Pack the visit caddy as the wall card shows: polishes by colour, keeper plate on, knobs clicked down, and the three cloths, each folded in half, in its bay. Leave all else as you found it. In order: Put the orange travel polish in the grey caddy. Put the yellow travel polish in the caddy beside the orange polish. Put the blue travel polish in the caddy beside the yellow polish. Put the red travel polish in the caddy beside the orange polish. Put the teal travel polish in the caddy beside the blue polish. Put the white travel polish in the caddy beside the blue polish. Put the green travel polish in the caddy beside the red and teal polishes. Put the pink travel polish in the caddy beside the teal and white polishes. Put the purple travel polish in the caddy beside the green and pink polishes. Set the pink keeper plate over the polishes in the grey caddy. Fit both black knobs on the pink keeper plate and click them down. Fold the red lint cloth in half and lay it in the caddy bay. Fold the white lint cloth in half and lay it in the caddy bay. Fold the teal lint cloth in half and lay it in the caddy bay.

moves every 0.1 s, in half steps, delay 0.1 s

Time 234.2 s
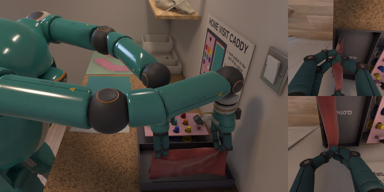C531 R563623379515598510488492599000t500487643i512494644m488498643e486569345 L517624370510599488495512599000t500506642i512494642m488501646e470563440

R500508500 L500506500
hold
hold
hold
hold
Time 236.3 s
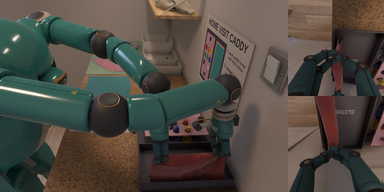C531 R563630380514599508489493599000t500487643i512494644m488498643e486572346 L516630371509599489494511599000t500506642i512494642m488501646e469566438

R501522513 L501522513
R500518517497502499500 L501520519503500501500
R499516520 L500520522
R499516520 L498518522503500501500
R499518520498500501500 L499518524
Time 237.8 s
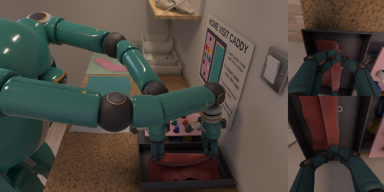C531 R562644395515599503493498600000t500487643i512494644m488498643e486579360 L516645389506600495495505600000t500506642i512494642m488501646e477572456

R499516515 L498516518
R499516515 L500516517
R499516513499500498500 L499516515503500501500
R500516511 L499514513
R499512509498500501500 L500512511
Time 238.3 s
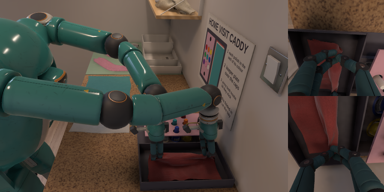C531 R562649398516599502494499600000t500487643i512494644m488498643e486581364 L515649393505600497495503600000t500506642i512494642m488501646e478574459

R499510509 L500510511
R500506506 L500506506501498502500
hold
L499500498500500500500
hold
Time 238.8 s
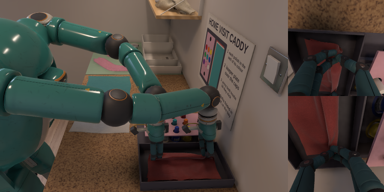C531 R562650399515599501494500600000t500487643i512494644m488498643e486581367 L515650394505600497495503600000t500506642i512494642m488501646e478575460

hold
L501500502
R501498502 L500498504
R500496504 L500496506
R499494509 L499494509
R500492511 L497492510
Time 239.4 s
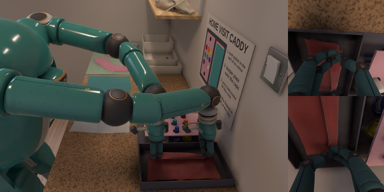C531 R562649400515599501494500600000t500487643i512494644m488498643e486581368 L515649396505600497494503600000t500506642i512494642m488501646e479574462

R501492513 L498492511
R500492511 L500492511
R499494509 L501494508
R500496506 L500496506
hold
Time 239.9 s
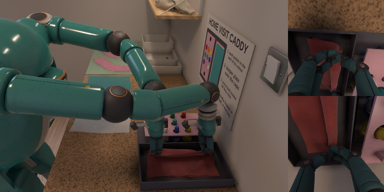C531 R562647403515599501494500600000t500487643i512494644m488498643e486580370 L515647398505600497495503600000t500506642i512494642m488501646e480573465

hold
R500500500
L500500500
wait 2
R499500498t500515493i500493494m500493496 L499500498t500487493i500506498m500512492
R500502496t500502500i500512501m500510502 L500502496t500503500i500494502m500493498
R500504494t500492503i500525503m500521504 L500502494t500514504i500486504m500479501
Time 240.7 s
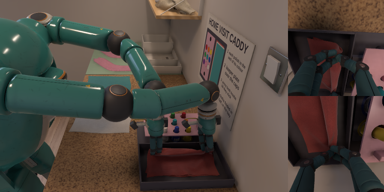C531 R562647402515599501494500600000t500488642i512500644m488503644e486580370 L515648398505600497494503600000t500507641i512491643m488498645e479573465

R500504494t500489503i500526503m500522503 L500502494t500517504i500485504m500477501
R500500494t500489503i500521502m500517502 L500502496t500516504m500480502
R500500496t500496501i500509501m500507501 L500500496t500507501i500495501m500492501
R500498496i500502500 L500498496t500501500i500499500
R501496497 L500496496m500501500
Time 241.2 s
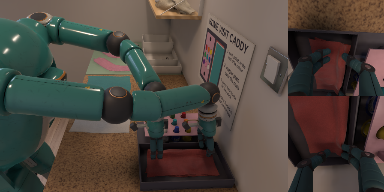C531 R562648401515599501494500600027t500478646i512522647m488521647e486580368 L515648397505600497494503600028t500523645i512479647m488478647e479573463

R499488498 L501490497
R499482498i500499500 L499482498
R501476497 L499474498
R499470498e504478488 L501470497
R499464498 L502464499
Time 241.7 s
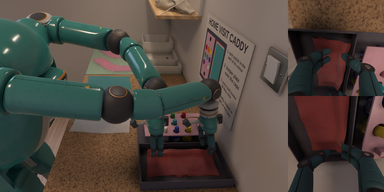C531 R562643401515599501494500600026t500478646i512521647m488521647e487577366 L515642396505600497494503600027t500522645i512479647m488478647e479570463

R500460500 L500460500
R499458503 L498458501
R500460500 L500460500
R500466500 L500466500
R500476500 L499476498
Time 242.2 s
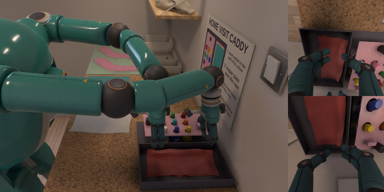C531 R562632400515599501494500600026t500478646i512521647m488521647e487572364 L515632396505600497494503600027t500522645i512479647m488478647e480564464

R500486500 L500488500
hold
L500498500
hold
hold
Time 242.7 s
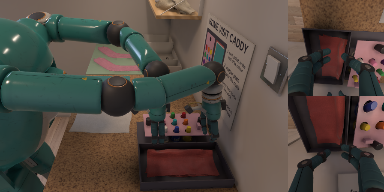C531 R562630400515599501494500600026t500478646i512521647m488521647e488571364 L515630396505600497494503600027t500522645i512479647m488478647e480563464

hold
R497500497500502500500t500492500i500508500m500508500 L497500499t500509500i500491500m500492500
R493500494501502502500t500491500i500509500m500509500 L494500496
R490498485500502504500 L488498490501502502500
R485496478500502506500 L481496484
R478494470500502511500 L472496478501502504500
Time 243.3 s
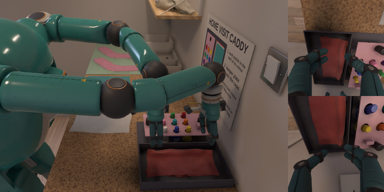C531 R559630397512599501495499600043t500469646i512530647m488530647e487571360 L512630394504600498495503600044t500531645i512470647m488471647e479563463

R472496466501504513500 L467496476501504504500
R472496466501504513500 L469494475500504504500
R475494469500504511500 L472494477
R482494475501502508500 L476496481501502502500
R484498480500502506500 L482498487501502502500
